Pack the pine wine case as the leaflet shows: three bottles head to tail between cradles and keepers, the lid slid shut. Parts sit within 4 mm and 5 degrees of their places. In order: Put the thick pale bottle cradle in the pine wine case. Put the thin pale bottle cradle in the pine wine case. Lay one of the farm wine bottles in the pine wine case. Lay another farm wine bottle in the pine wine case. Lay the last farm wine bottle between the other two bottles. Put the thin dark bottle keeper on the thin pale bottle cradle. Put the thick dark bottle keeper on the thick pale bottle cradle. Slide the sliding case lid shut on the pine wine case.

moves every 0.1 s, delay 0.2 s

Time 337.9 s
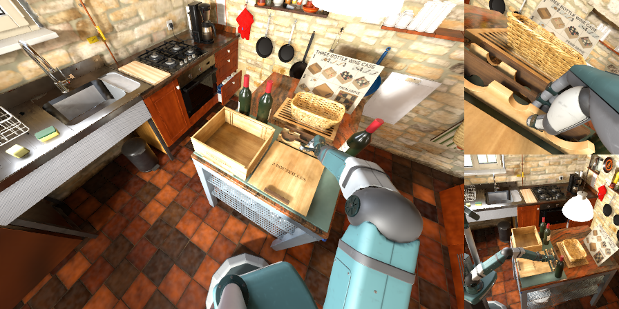C555 R603664381495595531553476582010t515534625i521559627m504559626e568572271 E575555

R499504500t500503499
hold
R500502500
R500500500
R500499500
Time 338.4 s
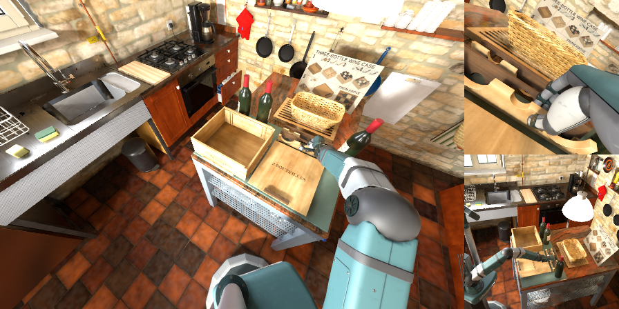C555 R603665381495595531553476582010t515535624i522559626m504559626e568573271 E575555

R500498500
hold
hold
hold
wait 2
R500498499
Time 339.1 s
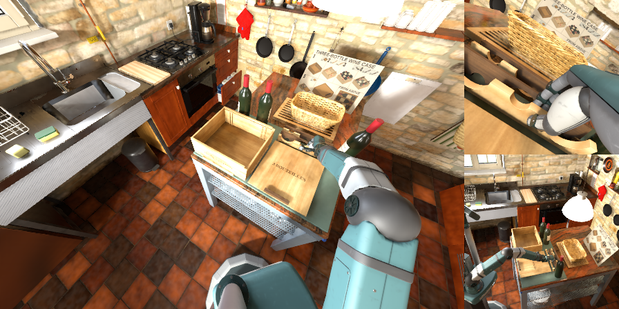C555 R603665381495595531553476582010t515534625i522559626m504559626e568573271 E575555

hold
hold
hold
Rt501507498i499494498m500497499
Rt501511496i499491497m500496498
Rt501513495i499490496m500495497
